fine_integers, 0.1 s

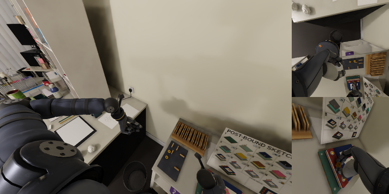R 406 -224 62, 1 0 -100, 52 -86 0, 13, tips 13 32 124, 24 60 125, 6 59 125, -10 43 56, -22 42 51. L 388 236 305, 33 -81 -49, 19 -45 87, 17, tips 15 -31 125, 24 -62 126, 6 -63 125, -10 -40 66, -21 -39 60. Base. Camera 124 42 809, 67 37 -64, 48 -88 0
40611,-22360,6195,-30266,-8417,-122,1304,1337,3152,12369,2418,5966,12510,556,5945,12460,-1038,4321,5608,-2200,4182,5116,38762,23582,30473,20488,4056,2386,1656,1480,-3094,12464,2400,-6228,12561,637,-6273,12505,-952,-4031,6628,-2104,-3883,5989,0,0,0

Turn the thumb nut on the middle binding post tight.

40751,-22279,6190,-31171,-4081,26,0,1933,4921,11779,2208,5158,12238,548,5452,12278,-1074,4276,5555,-2135,4111,5141,38818,23519,30465,20491,4054,2379,1646,1551,-3153,12383,2402,-6222,12562,640,-6279,12502,-955,-4039,6636,-2083,-3875,5986,2,-2,-1
